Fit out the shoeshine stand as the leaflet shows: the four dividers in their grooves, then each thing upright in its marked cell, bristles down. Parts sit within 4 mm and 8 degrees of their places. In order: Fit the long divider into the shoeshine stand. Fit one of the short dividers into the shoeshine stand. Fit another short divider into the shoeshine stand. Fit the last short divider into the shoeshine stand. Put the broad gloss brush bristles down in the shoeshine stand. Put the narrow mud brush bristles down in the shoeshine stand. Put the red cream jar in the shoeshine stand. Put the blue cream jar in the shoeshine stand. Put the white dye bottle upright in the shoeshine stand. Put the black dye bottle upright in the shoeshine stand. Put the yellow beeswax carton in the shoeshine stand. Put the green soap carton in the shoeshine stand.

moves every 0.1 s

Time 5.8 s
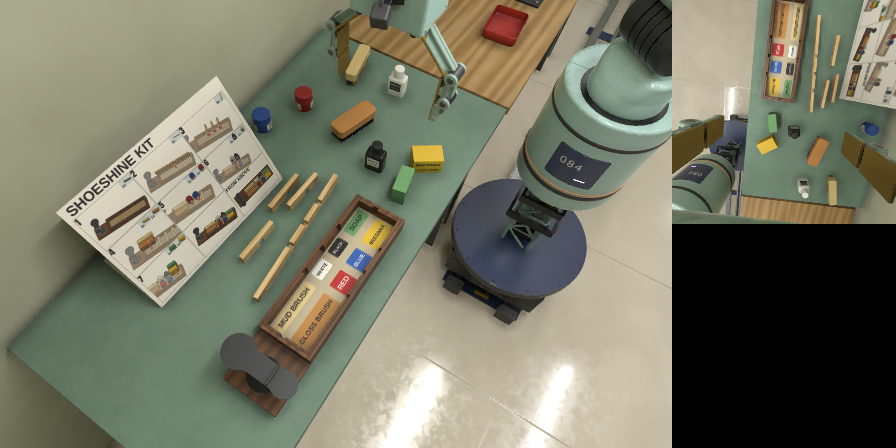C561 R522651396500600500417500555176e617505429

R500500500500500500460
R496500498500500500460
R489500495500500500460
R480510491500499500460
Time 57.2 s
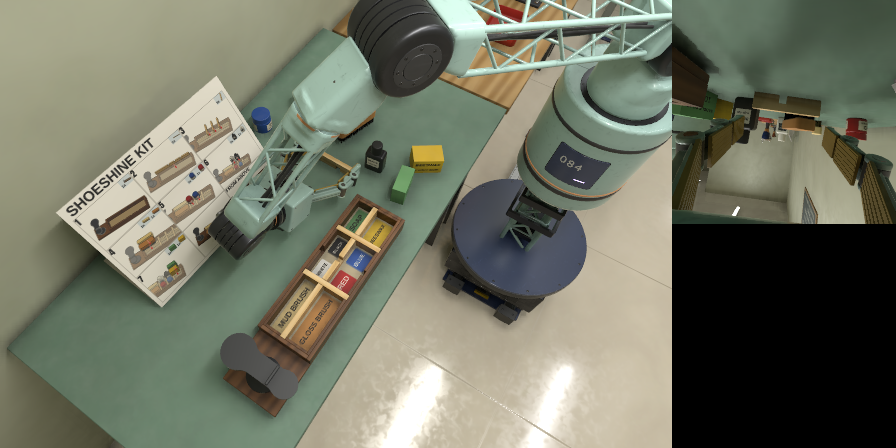C561 R497733422554533578418500557127e522616386

R500477501499499499460
R500478503490497498460
R499488506480494495460
R501494507475491494460
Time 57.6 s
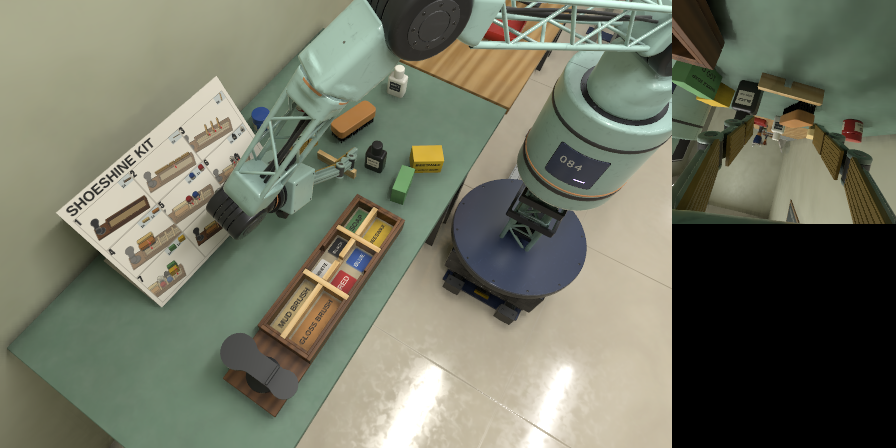C561 R497725424551544574414515549091e525602389

R500499505473489494460
R499500503473488495460
R499500503472487496466
R500500502473485498500
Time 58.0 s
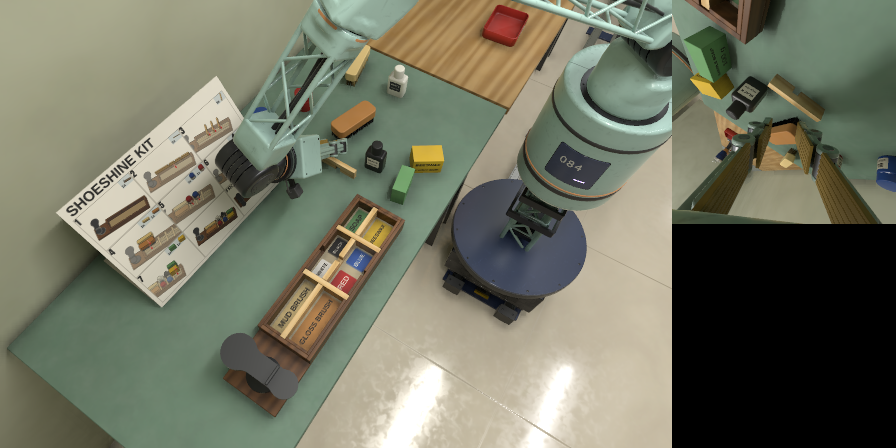C561 R497726425543564563410536525041e532582398

R500500502473484499500
R499500502474483499500
R499500503475482500500
R500500502476481501500
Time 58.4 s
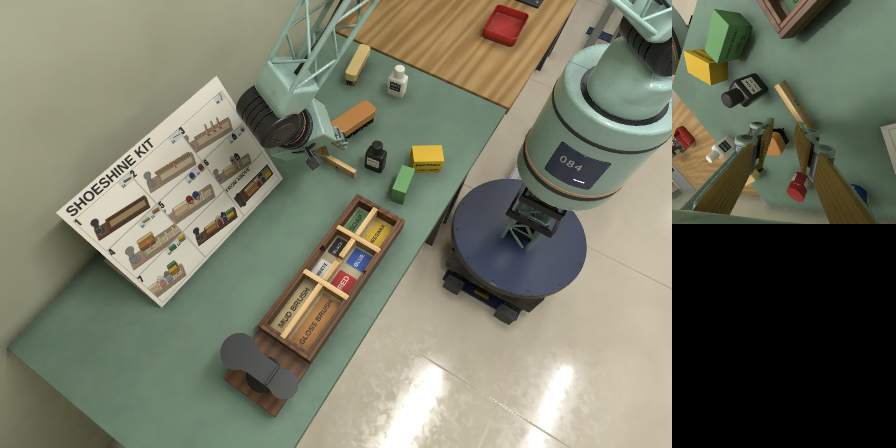C561 R497726426529585544411541481036e540563408

R500500502476480502500
R499501503477479504500
R499501503478479505500
R500501503481480506500
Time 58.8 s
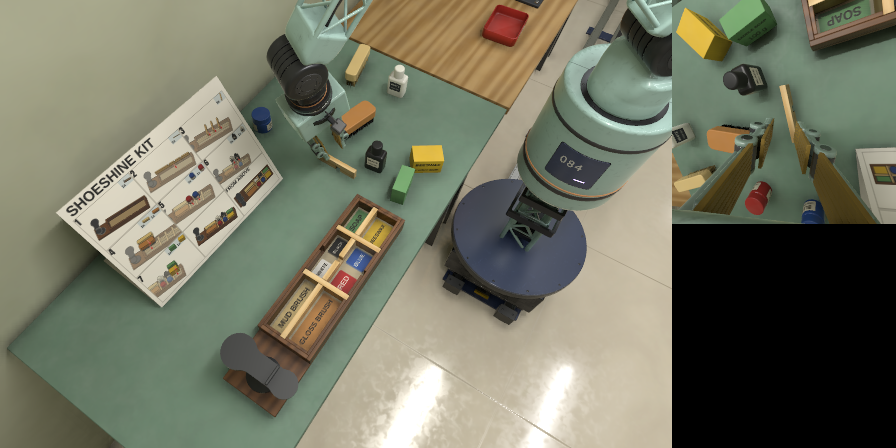C561 R496727427514596522422525442036e549550421

R500501503483480506500
R500503503484482506500
R500505504486484506500
R500506504489486506500
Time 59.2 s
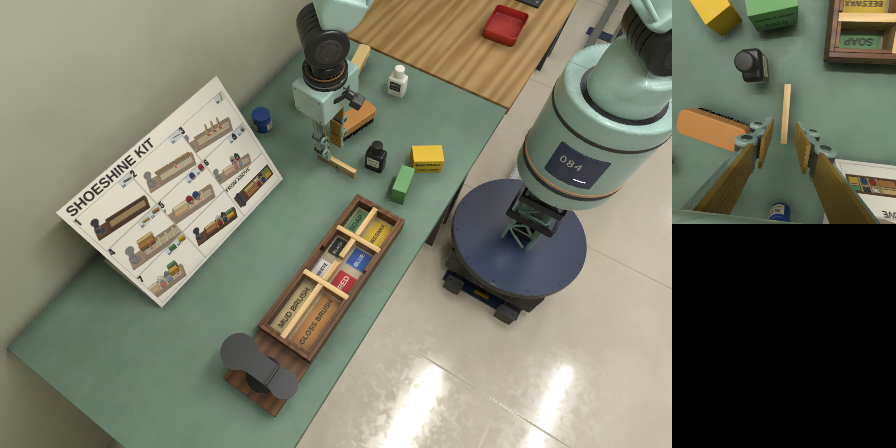C561 R496729429502600504440505420036e554543431

R500503502493492504500
hold
R500500500
hold
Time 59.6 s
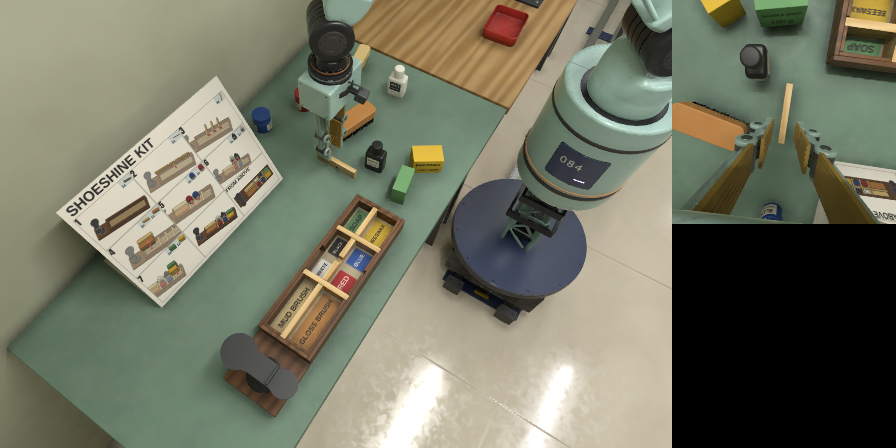C561 R496729429499600500443500418036e554542435

R500503500
R500511499
R500520499500500499500
R500524500
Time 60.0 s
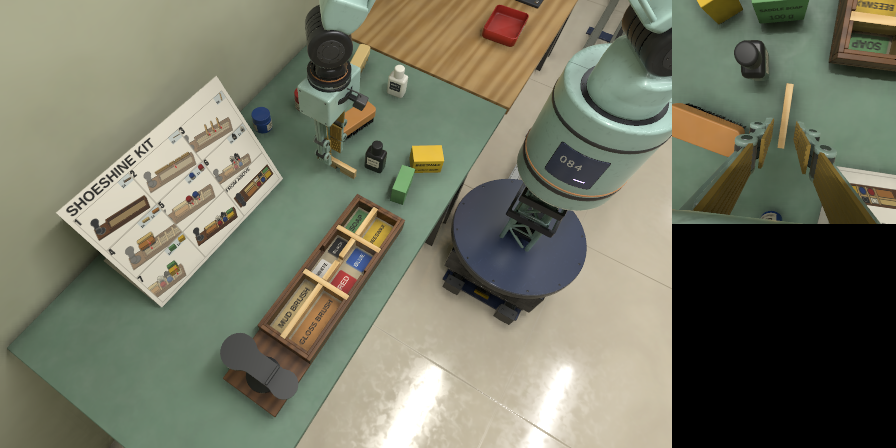C561 R496735429501600500443500418036e551545435

R500523500
R500517500
R500511500
hold
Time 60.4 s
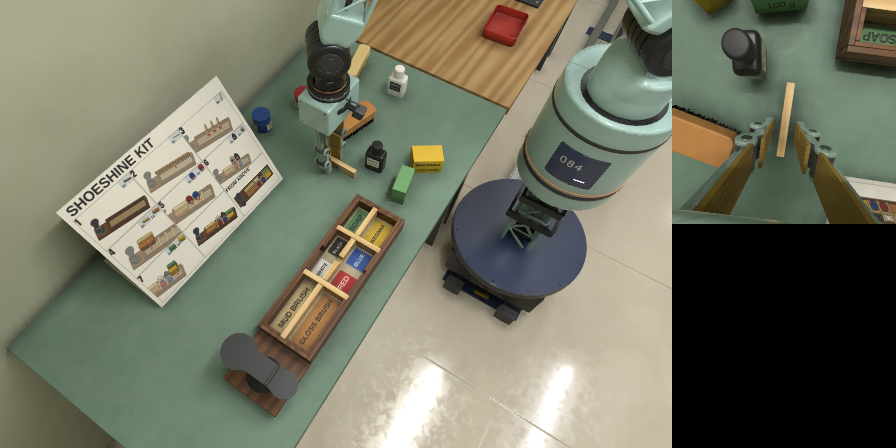C561 R496741429501600500443500418036e546550434

hold
hold
R500500500500500500464
hold
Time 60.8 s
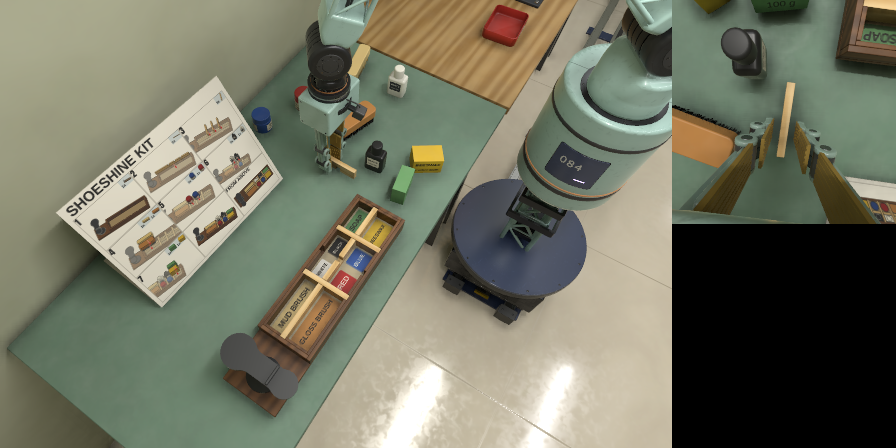C561 R496742429500600500443500418036e546550434

hold
hold
hold
hold
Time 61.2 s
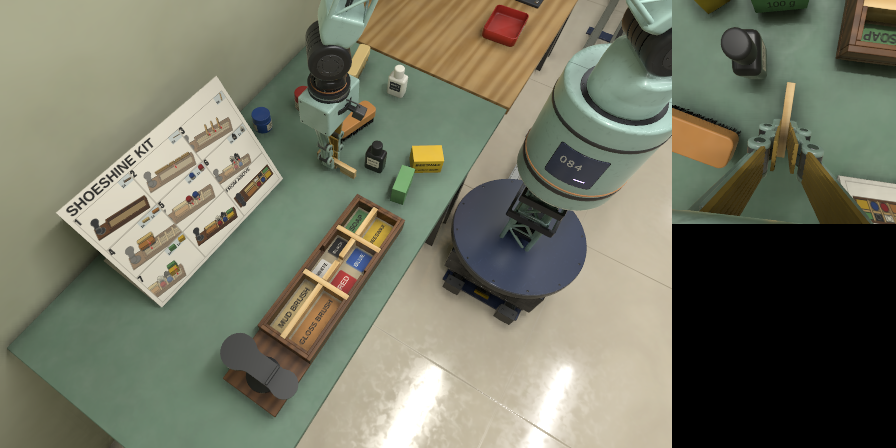C561 R496742429500600500443500418011e546550434

R500497499500501500500
R501487498500502500500
R501476496500506500500
R502472490500516500500
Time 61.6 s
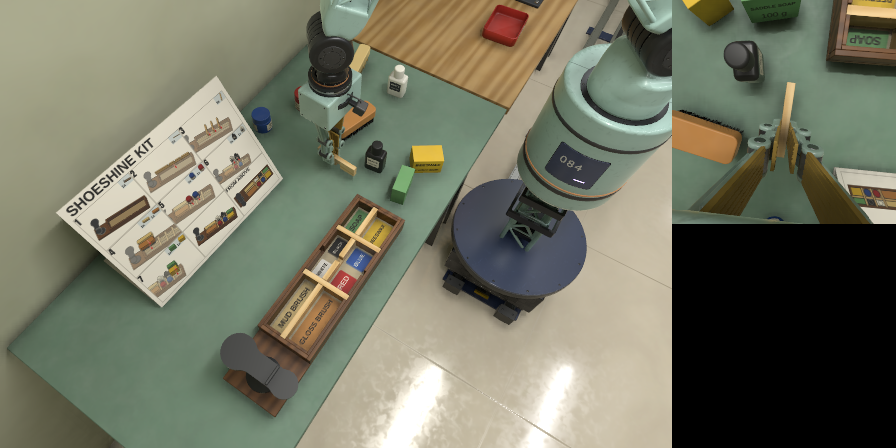C561 R496735428500600500437500422010e549546434

R502475483500525500500
R502481479500530499500
R502484477500531499500
R503488476500530499500
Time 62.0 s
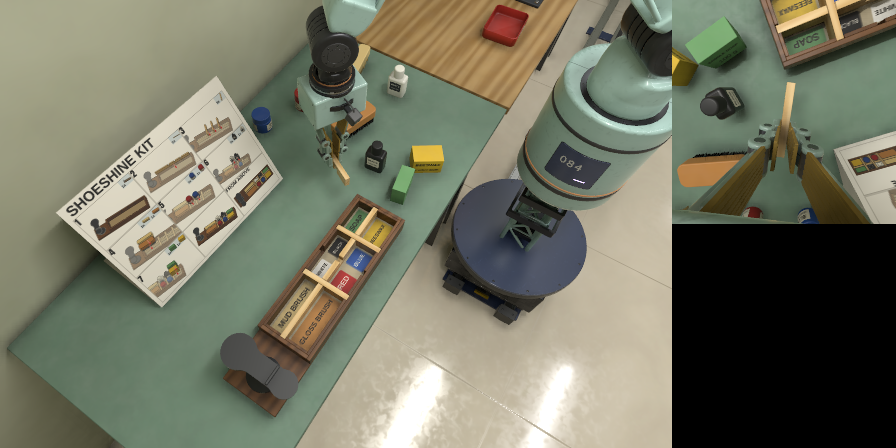C561 R498726418500600501409500458010e556540429

R504489475500530500500
R503491475499530500500
R504492474499530500500
R503494474499531500500
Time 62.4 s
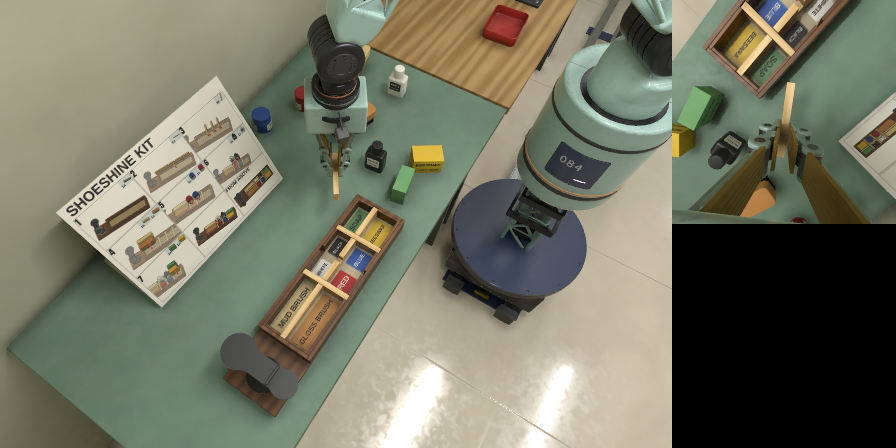C561 R499722407500600501400500503010e560538422

R504495473499531500500
R503495473499530500500
R504495473499530500500
R503496473499530500500
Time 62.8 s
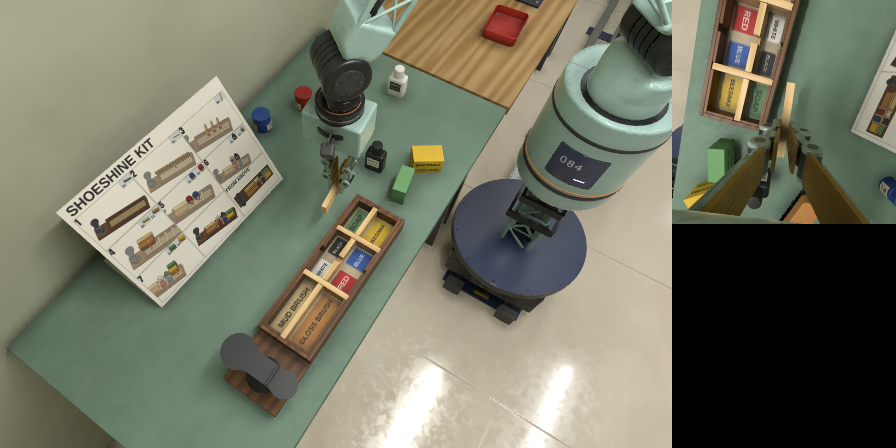C561 R501720396499600501412499548010e563537415

R503497473499530500500
R503498473499531500500
R504499473499531500500
R504500473499530500500
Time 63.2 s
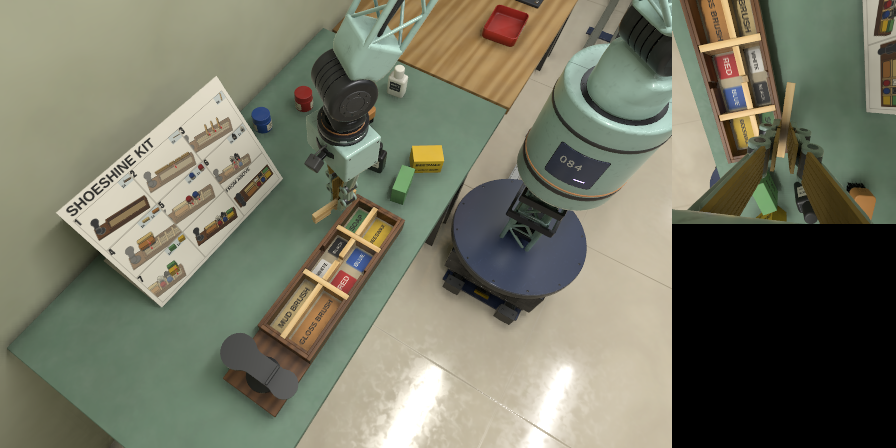C561 R503720384500600501444499583010e565538408

R504500472499530500500
R503500472498530500500
R503501473499530500500
R504503474499531500500
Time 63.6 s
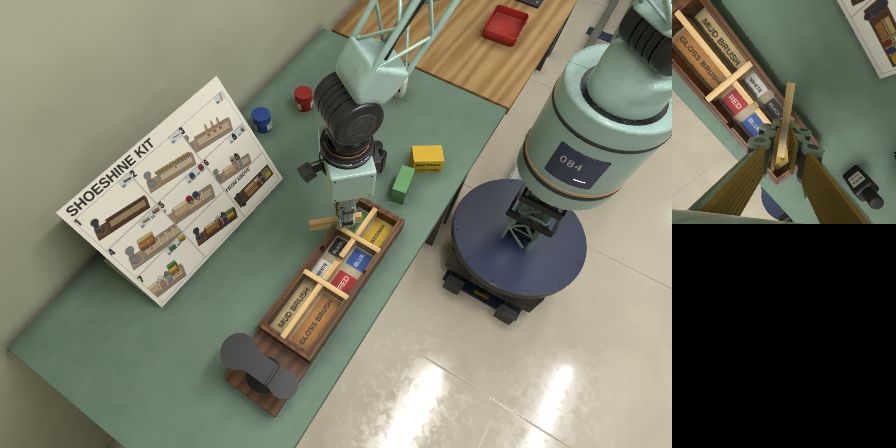C561 R504720372500600501487499599010e566539401

R504504473499531501500
R503505473499530501500
R504506473499530500500
R504510474498530500500
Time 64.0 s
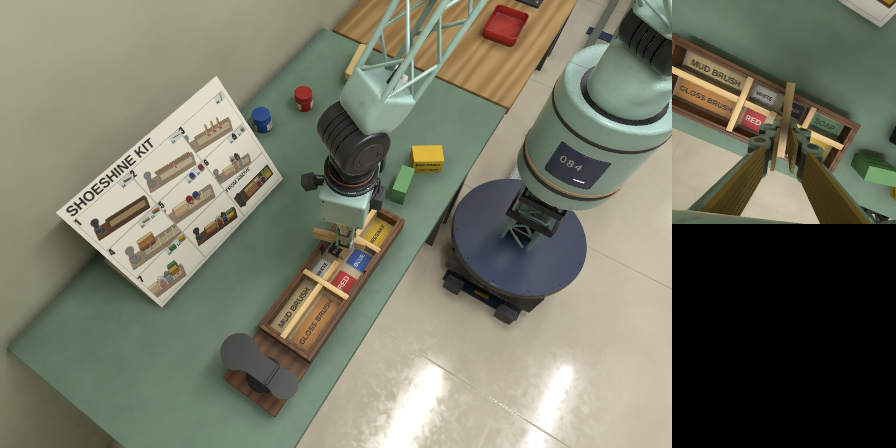C561 R506722361500600501527499596010e567542393

R503513476498527501500
R502516482499519501500
R501515489499510500500
R501509496
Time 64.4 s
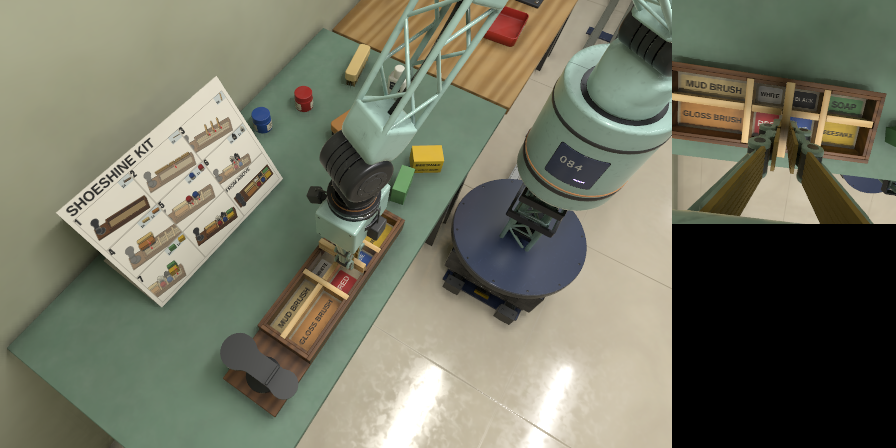C561 R507728353499600501555499584010e565547386

hold
R500499500
hold
R500501500
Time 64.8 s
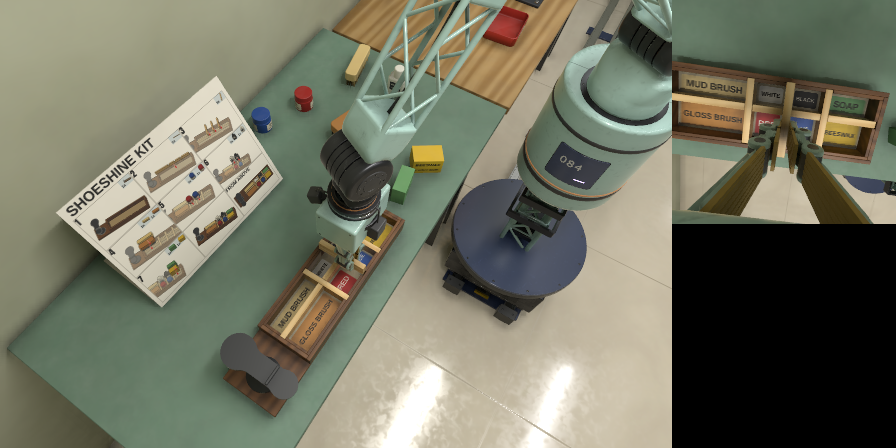C561 R507729353499600500555500584010e565547387

R500504500500501500500
R500509500
R500514500
R500517500
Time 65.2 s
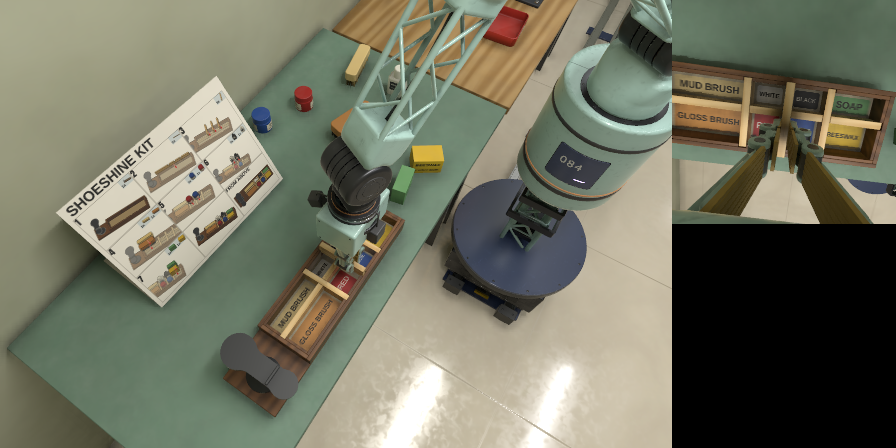C561 R507733353500600500556500583010e563549386

R500517500
R500514500
R500507500
hold
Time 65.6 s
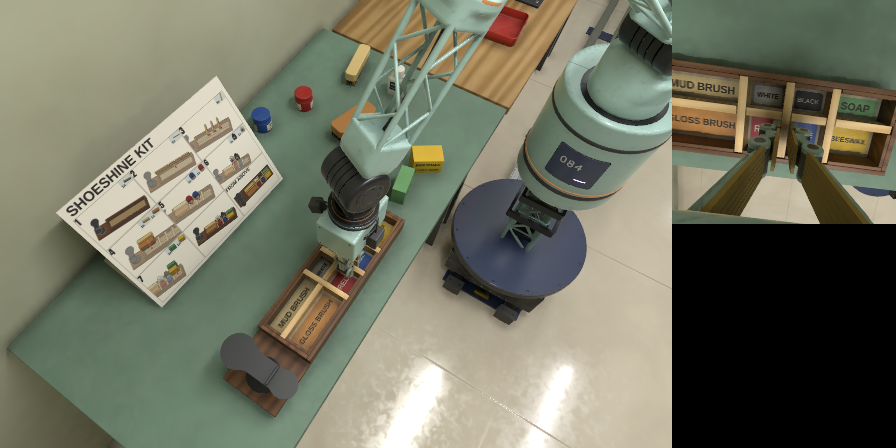C561 R507738353500600500556500583010e560553384

hold
R500502500500500500540
R500502500500500500540
R500502500500500500540
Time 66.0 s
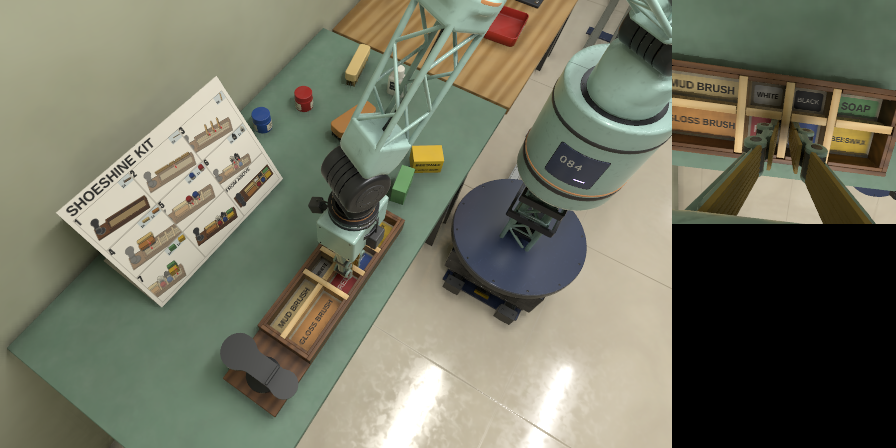C561 R507738353500600500556500583025e560553384

R500500500500500500540
R500499500500500500540
hold
hold
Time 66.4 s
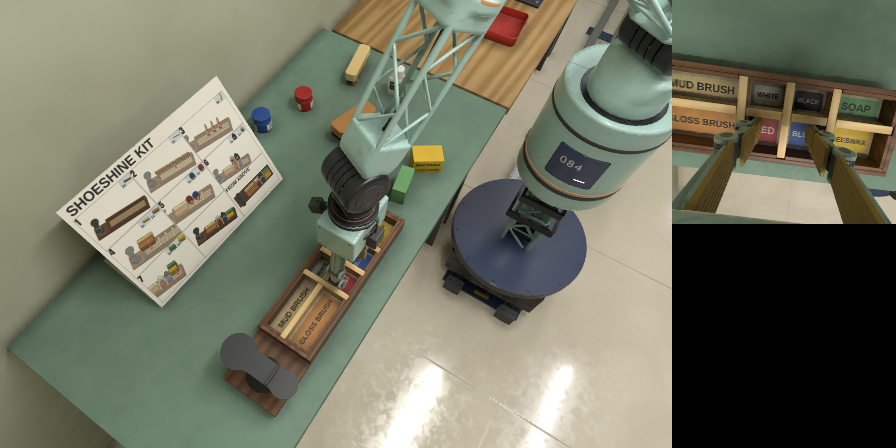C561 R507738353500600500556500583072e560553384

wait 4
R500499500
R500496500
R500487500
R500477503500499500500
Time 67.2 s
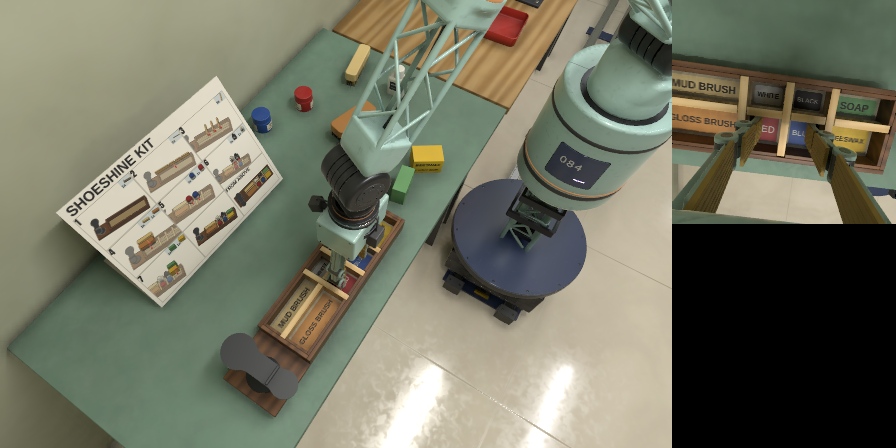C561 R507737353500600500556500583072e561551385

R501468515500494500500
R501466528500489500500
R501471539500485500500
R503479545501483499500
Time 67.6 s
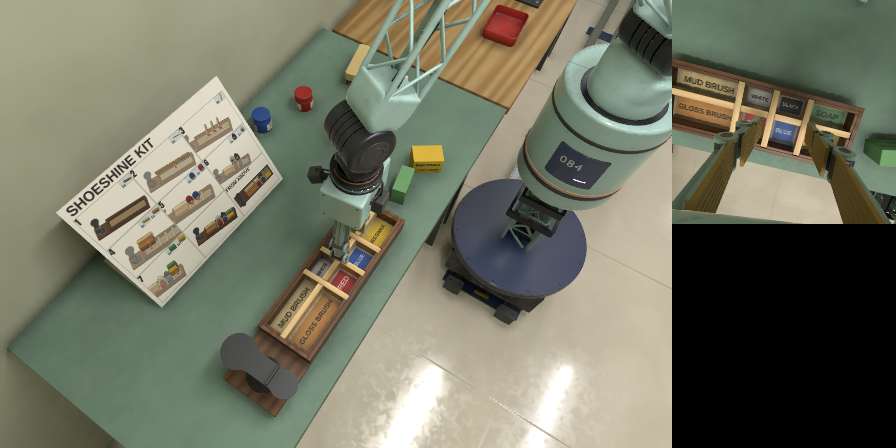C561 R507723361498600499545502589072e568540395

R502485549501483499500
R502488550501482499500
R503490551502482499500
R503492552502482499500
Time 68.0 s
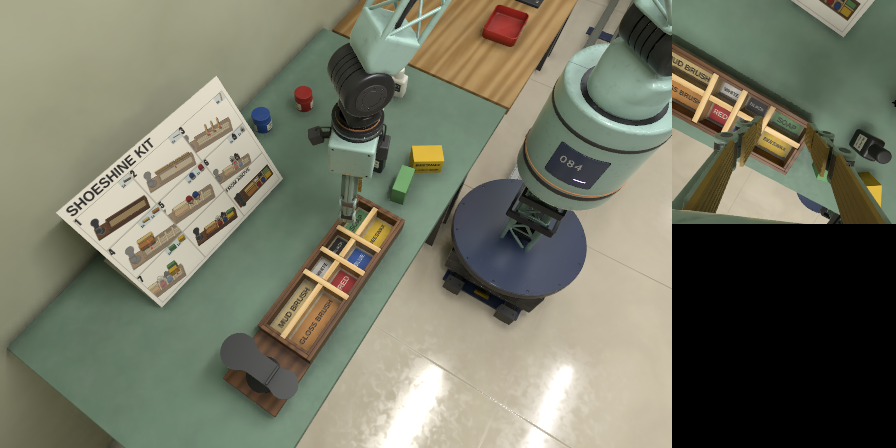C561 R508716385499600498517502599072e570533410

R503494552502482499500
R503496552502483499500
R502497551502483500500
R503498552502483500500
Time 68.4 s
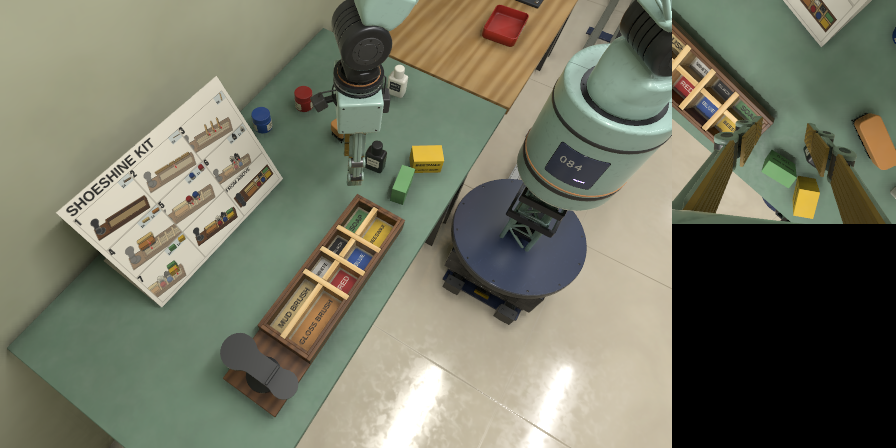C561 R509714408499600498490502599072e571529424

R502499552502482499500
R503501552502482499500
R503503552502482500500
R503504552503483500500
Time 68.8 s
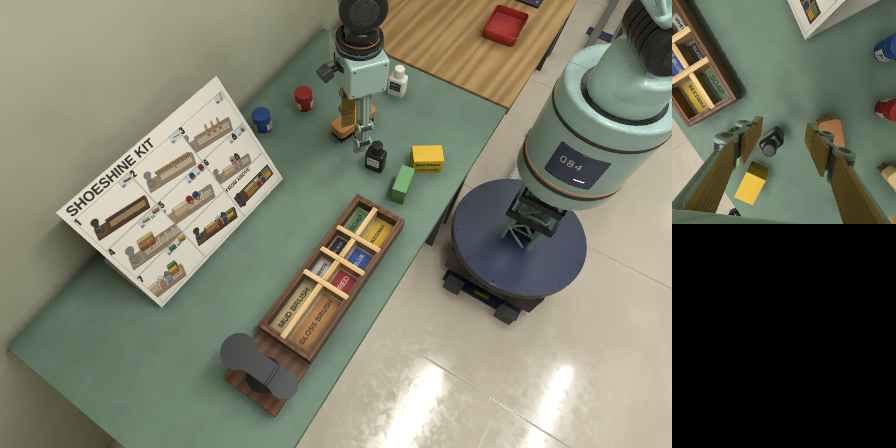C561 R510714430499600498463502593072e570528438

R502506552503483500500
R502508550502483500500
R502512545502484500500
R502515538502487500500
